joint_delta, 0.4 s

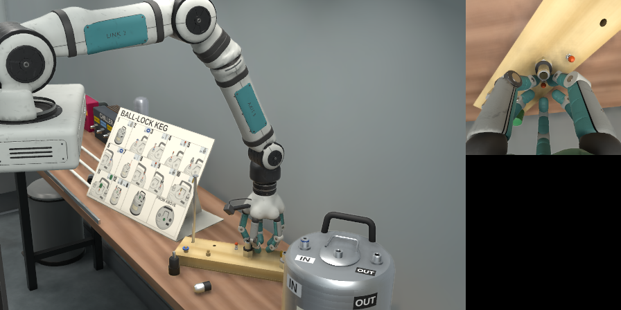R joints -22 75 78 0 27 -30, 587 214 54, 0 0 -100, 61 79 0, 31, tips 0 -24 147, 22 -7 146, 14 19 146, -14 19 146, -23 -7 146. Torso joints 872. Base. Camera 252 -1190 859, 17 92 -36, 99 -17 2

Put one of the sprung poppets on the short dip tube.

R500508494500497500501i500500500m500500500r500500500l500500500
